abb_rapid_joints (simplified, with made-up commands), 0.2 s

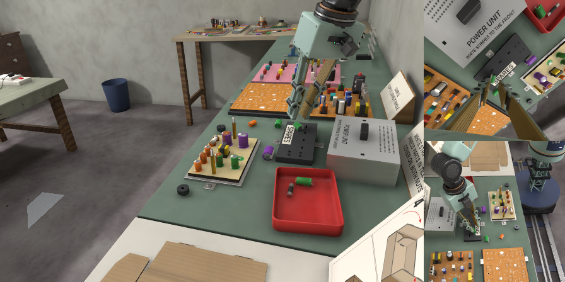R joints 44 64 64 18 59 92, 783 -612 77, 11 26 -96, -57 81 15, 27. Torso joints 160. Camera -7 -660 417, 82 32 -48, 32 -94 -9
MoveAbsJ [44.3,63.8,64.1,17.6,59.4,91.9], v10, fine, tool0;
g_MoveTo 26.5;
Set_torso [160.4];

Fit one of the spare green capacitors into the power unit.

MoveAbsJ [49.1,63.3,69.6,35.7,56.7,75.2], v400, fine, tool0;
